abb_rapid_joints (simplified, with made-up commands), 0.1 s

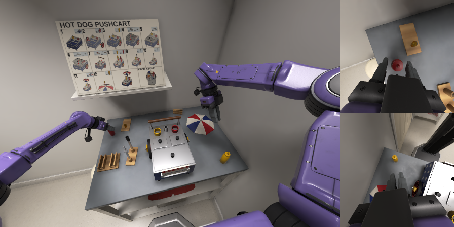R joints 141 34 34 90 84 131 -48, 452 -305 273, -43 -25 -87, -50 87 0, 11. L joints 83 47 85 71 -72 -57 7, 689 279 74, 43 -25 -87, -50 -86 0, 51. Torso joints 754. Base. Head -12 43. Camera 131 -17 655, 71 -15 -68, -21 -98 0
T_ROB_R: MoveAbsJ [141.0,33.8,34.3,90.2,84.3,130.8,-48.3], v10, fine, tool0;
T_ROB_R: g_MoveTo 10.6;
T_ROB_L: MoveAbsJ [83.2,47.1,84.7,70.9,-71.9,-57.3,7.5], v10, fine, tool0;
T_ROB_L: g_MoveTo 50.7;
Set_torso [753.5];
Set_base [0.0,0.0,0.0];
Set_head [-12.0,43.0];

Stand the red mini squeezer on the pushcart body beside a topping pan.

T_ROB_R: MoveAbsJ [140.9,33.7,34.3,90.0,84.3,130.9,-48.5], v10, fine, tool0;
T_ROB_L: MoveAbsJ [82.4,46.2,84.2,69.7,-72.4,-55.7,6.7], v80, fine, tool0;
